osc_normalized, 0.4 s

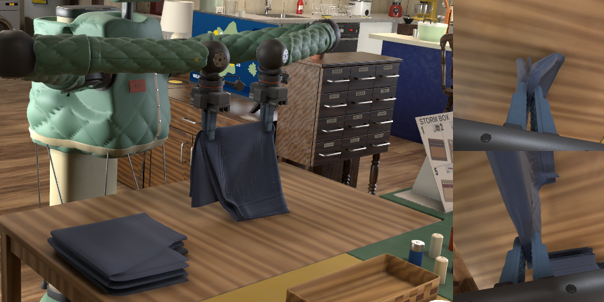R 616 -269 234, 0 0 -100, 97 -24 0, 10. L 668 -60 234, 0 0 -100, 97 -24 0, 7. Base. Camera 1677 -1735 694, -54 80 -27, 81 58 7

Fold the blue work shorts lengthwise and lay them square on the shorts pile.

[0.002, -0.001, 0.289, 0.000, 0.000, 0.000, 0.86, -0.002, -0.001, 0.289, 0.000, 0.000, 0.000, 0.89, 0.000, 0.000, 0.000]
